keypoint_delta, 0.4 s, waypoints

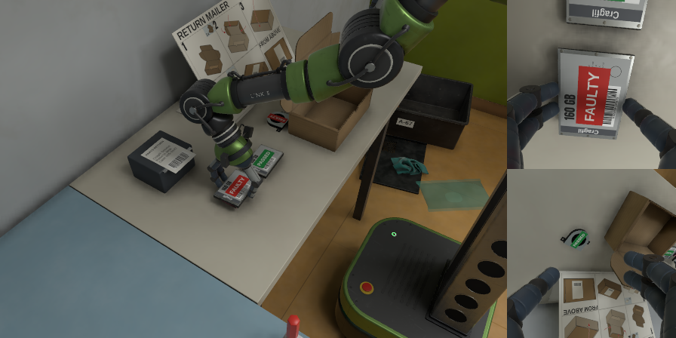R 339 546 1154, -40 88 -25, -5 -30 -95, 68, tips 0 -43 145, 12 42 147, -12 42 147. L -61 722 641, -1 100 1, 86 1 -51, 65, tips 0 41 145, 12 -41 147, -12 -41 147. Base. Camera 758, -2 72 69, 100 3 0

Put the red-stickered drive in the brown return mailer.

R501499499500502505499500496t500500500i500500500m500500500 L521474500458506513489490506t500492499i500509500m500508499 B500500500
